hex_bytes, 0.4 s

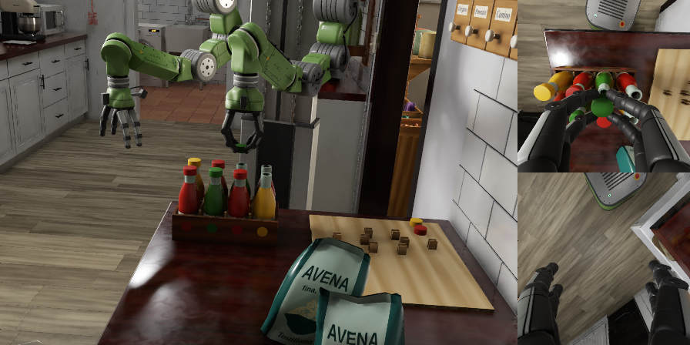R -385 441 1498, 0 100 0, 69 0 -73, 126, tips 18 -74 147, 18 74 147, -18 74 147, -18 -74 147. L -20 377 1263, -1 100 0, 100 1 -4, 9, tips 19 10 146, 18 -15 146, -18 -15 146, -18 12 146. Base. Camera 604, 2 33 94, 100 -6 0

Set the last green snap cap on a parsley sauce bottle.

8008008008008008000008008008008008008008008008008008008007FE80583F800800800FFF800800800800800800800800800800800800800800800
